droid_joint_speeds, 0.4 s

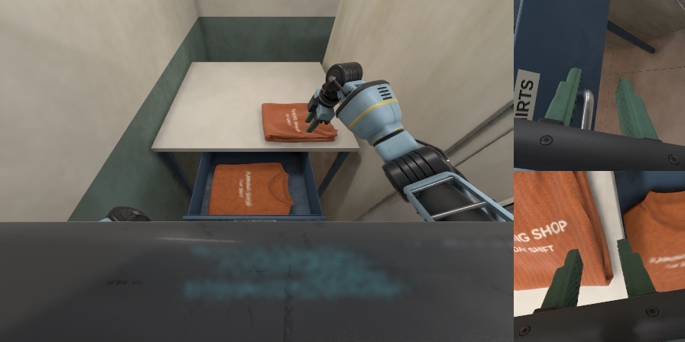R joints 70 18 -40 61 -129 91 -66, 629 -201 270, 20 19 -96, -98 2 -19, 36. L joints 52 16 -126 106 -40 -68 31, 233 -56 60, 65 -60 -46, -54 6 -84, 36. Torso joints 511. Base. Head 0 54. Camera 94 0 714, 58 0 -81, 0 -100 0

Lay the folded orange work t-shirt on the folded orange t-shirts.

[0.00, 0.00, 0.00, 0.00, 0.00, 0.00, 0.00, 0.67, 0.20, 0.09, 0.17, 0.30, 0.55, 0.14, -0.46, 0.67, 0.000, 0.000, 0.000, 0.000, 0.00, 0.00]
